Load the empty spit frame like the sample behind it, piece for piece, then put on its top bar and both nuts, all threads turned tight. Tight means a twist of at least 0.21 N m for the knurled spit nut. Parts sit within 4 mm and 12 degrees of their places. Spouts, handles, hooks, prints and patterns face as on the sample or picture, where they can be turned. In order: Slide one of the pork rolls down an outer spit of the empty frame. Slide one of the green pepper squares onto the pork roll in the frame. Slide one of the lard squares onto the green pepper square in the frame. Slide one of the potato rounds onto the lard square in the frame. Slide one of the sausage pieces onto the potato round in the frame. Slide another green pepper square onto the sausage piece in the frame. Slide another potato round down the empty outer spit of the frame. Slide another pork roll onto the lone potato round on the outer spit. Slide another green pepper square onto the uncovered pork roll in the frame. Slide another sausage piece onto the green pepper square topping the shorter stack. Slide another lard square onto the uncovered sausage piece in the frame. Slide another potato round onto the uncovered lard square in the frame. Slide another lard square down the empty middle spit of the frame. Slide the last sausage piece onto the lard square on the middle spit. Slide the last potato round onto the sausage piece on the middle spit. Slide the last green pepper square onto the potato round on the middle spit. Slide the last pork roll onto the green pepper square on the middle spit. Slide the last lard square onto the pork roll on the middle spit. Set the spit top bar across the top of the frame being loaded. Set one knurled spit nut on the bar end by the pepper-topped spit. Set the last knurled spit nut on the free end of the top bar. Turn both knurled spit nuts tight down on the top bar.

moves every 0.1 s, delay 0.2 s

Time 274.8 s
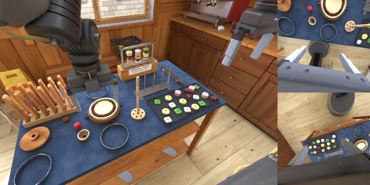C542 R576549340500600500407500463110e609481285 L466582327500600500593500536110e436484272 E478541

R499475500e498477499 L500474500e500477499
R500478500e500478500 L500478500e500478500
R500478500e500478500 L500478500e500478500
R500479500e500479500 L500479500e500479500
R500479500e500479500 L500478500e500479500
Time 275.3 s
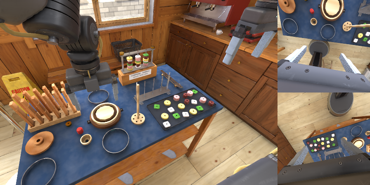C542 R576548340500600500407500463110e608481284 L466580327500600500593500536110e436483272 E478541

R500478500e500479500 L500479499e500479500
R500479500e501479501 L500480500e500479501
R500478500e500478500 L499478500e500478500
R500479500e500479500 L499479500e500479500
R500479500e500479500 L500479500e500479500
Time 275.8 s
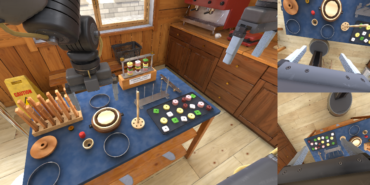C542 R576548340500600500407500463110e608481285 L466580327500600500593500536110e436483272 E478541

R499480499e501479500 L500480499e500479501
R499478499e500478500 L500478500e500478500
R500478500e501479500 L500478500e500479500
R500480500e501480501 L500480500e500479501
R500486500e504483503 L500486499e499482503
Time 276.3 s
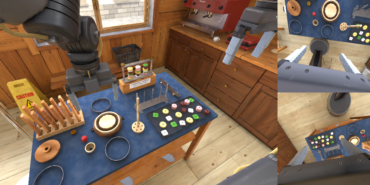C542 R576548340500600500407500463110e608482284 L466580327500600500593500536110e436484272 E478541

R500492500e503489502 L500492500e500488503
hold
hold
hold
hold
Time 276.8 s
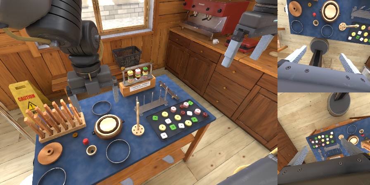C542 R576550340500600500407500463110e609482285 L466582327500600500593500536110e435484273 E478541

hold
B500500499
B500500493
B500500485
B500500477
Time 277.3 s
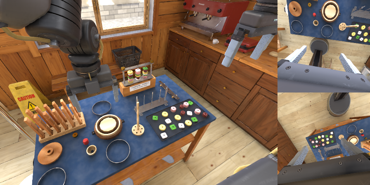C542 R576550340500600500407500463110e609482286 L466582327500600500593500536110e435484272 E478541

B500500469
R502499499 B500500461
B500500454
L501499500 B500500447
R501500499 B500500442
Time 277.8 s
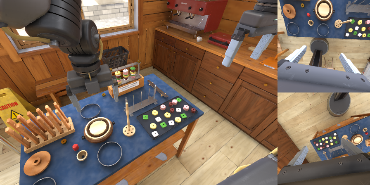C542 R576549340500600500407500463110e610482285 L466582327500600500593500536110e436484273 E478541

B500500437
L501500499 B500500432
B500500428
B500500424
B500500421
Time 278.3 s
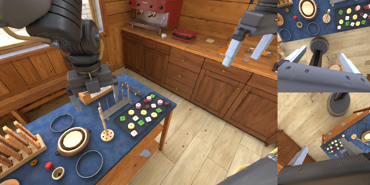C542 R577550340500600500407500463110e610482285 L467582327500600500593500536110e436484273 E478541

B500500419
B500500418
B500500419
R500499499 B500500418
B500500420
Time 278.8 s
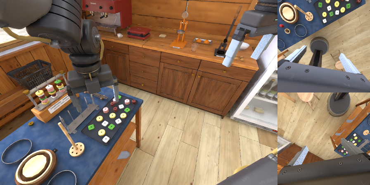C542 R576550340500600500407500463110e610482285 L467582327500600500593500536110e436484273 E478541

B500500423
R499500499 B500500426
B500500430
B500500434
B500500440
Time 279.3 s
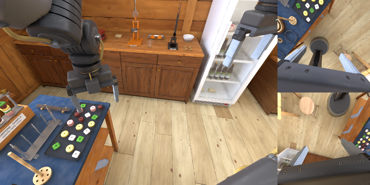C542 R577550340500600500407500463110e610482285 L467582327500600500593500536110e436484273 E478541

B500500444
B500500452
B500500458
R498499500 B500500466
L498500500 B500500474
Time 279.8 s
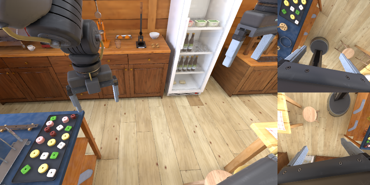C542 R576550340500600500407500463110e609482285 L467582327500600500593500536110e435484273 E478541

B500500482
B500500489
R498500501 L498500499 B501500496
B507500500
B516500501
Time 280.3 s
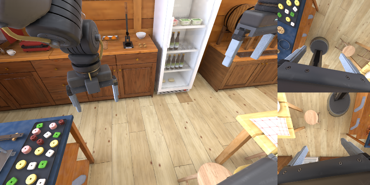C541 R576549340500600500407500463110e609482285 L466582327500600500593500536110e435484273 E478541

B526500501
B534500501
B542500501
B549500500
R499500501 B556500500
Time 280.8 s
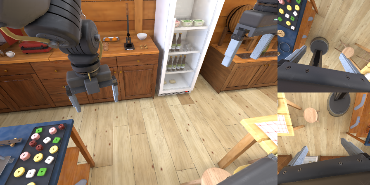C541 R576549340500600500407500463110e609482286 L466582327500600500593500536110e435484273 E478541

B560500500
B563500500
B567500500
L500500501 B569500500
B570500500
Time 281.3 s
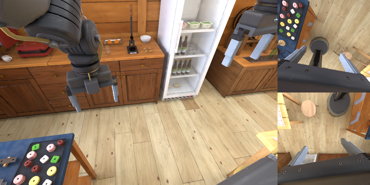C541 R576549340500600500407500463110e609482285 L466582327500600500593500536110e435484273 E478541

B567500501
B564500501
B560500500
B556500500
B549500500
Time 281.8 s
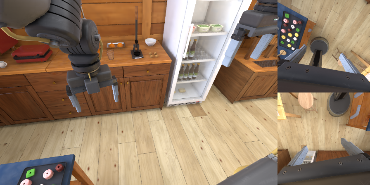C542 R576550340500600500407500463110e610481285 L466582327500600500593500536110e436484272 E478541

B542500500
B535500500
B526500500
B517500500
hold
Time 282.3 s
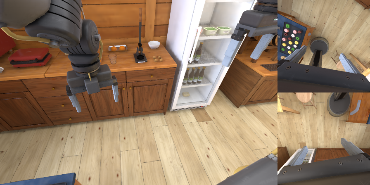C542 R576550340500600500407500463110e610481284 L466582327500600500593500536110e436484271 E478541

B501500503
B500500509
B500500517
B500500525
L497501502 B500500533
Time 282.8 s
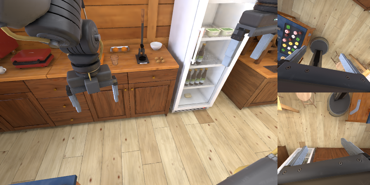C541 R576549340500600500407500463110e609482286 L466582327500600500593500536110e435484273 E478541

R497500502 B500500539
B500500545
L499499498 B500500552
B500500558
B500500562
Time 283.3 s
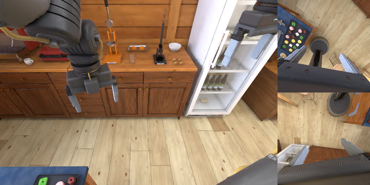C542 R576550340500600500407500463110e609481285 L466582327500600500593500536110e435484272 E478541

R498500501 B500500566
B500500571
B500500576
B500500578
B500500580
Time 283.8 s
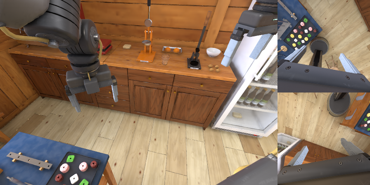C542 R576550340500600500407500463110e609481285 L466582327500600500593500536110e435484272 E478541

L499500499 B500500581
B500500583
B500500582
B500500583
B500500580
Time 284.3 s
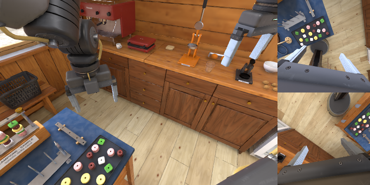C542 R576550340500600500407500463110e609481285 L466582327500600500593500536110e435484272 E478541

B500500579
B500500575
B500500573
B500500569
B500500564
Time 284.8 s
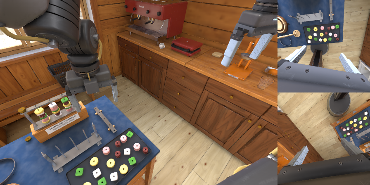C542 R576550340500600500407500463110e611481283 L466582327500600500593500536110e437484274 E478541

B500500559
B500500553
B500500547
R501500499 B500500540
B500500533
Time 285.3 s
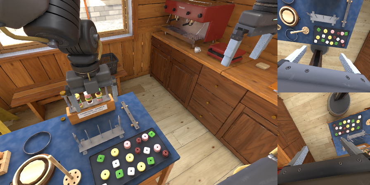C542 R576549340500600500407500463110e609481285 L466582327500600500593500536110e435484272 E478541

L502500500 B500500526
R501500499 B500500518
B500500511
R502500499 L501499500
hold
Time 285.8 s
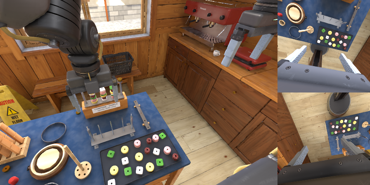C542 R576550340500600500407500463110e609481285 L466582327500600500593500536110e436484273 E478541

hold
hold
hold
hold
E503502
E521512
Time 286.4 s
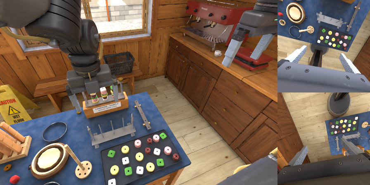C542 R576550340500600500407500463110e609482285 L466582327500600500593500536110e435484273 E478541

E551529
E580546
E596555
E590552
E563536
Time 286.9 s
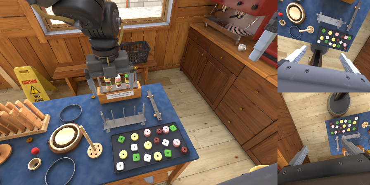C549 R599547321500600500401500485110e619479260 L489579333500600500599500514110e447481287 E491549

hold
hold
hold
hold
hold
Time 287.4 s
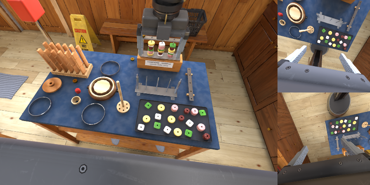C558 R619544292500600500401500513110e622476228 L517577334500600500599500487110e464479301 E507558

hold
L490502501500496500460
L478504503500492500460
L462506506500487500460
L450507508500484500460e459499512
L445508508500482500460e451503517
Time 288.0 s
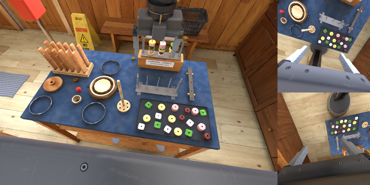C558 R619545292500600500401500513110e622476228 L509578335500600500600500497092e457478303 E507558

L444509508500481500467e446509521
L445509508500481500500e443514521
L446509508500481500500e443518518
L446509508500481501500e446519513
L446509508500481501500e446521509
